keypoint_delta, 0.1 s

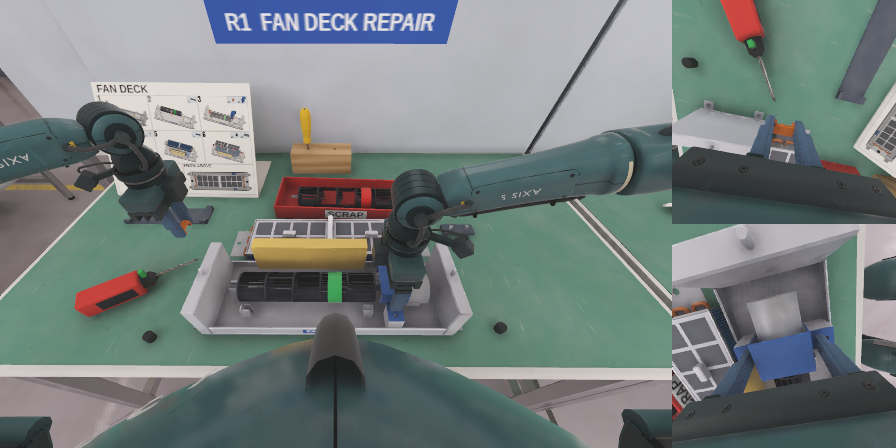R 107 427 246, 1 100 -1, 0 -1 -100, 84. L -315 378 348, 2 100 3, -1 -3 100, 26. Base. Head 0 47. Camera 494, 0 73 68, 100 0 0

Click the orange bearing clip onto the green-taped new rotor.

R500499500500501500500501500 L536480468500501472500499524 B500500500 E501500
